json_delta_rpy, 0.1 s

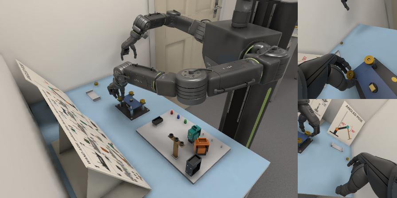R 473 -340 151, 0 0 -100, 100 0 0, 42, tips 13 2 105, 12 76 106, 5 37 62, -8 34 56, -18 33 50. L 578 -102 52, 0 1 -100, -42 91 1, 26, tips 16 -21 104, 21 -61 106, 4 -58 105, -8 -36 47, -18 -35 43. Base. Camera 634 656 557, -21 -79 -57, -96 29 -4

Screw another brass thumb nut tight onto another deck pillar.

{"left": {"position": {"x": -0.4, "y": 0.5, "z": -0.1}, "rotation": {"roll": 0.1, "pitch": 0.1, "yaw": 9.8}, "thumb": {"thumb_x": -1.8, "thumb_y": 0.7, "thumb_z": -0.6}, "index": {"index_x": 0.0, "index_y": 1.3, "index_z": -1.0}, "middle": {"middle_x": 1.0, "middle_y": -0.2, "middle_z": 0.0}, "ring": {"ring_x": 0.0, "ring_y": 1.0, "ring_z": 2.0}, "little": {"little_x": -0.4, "little_y": 0.6, "little_z": 2.7}}}
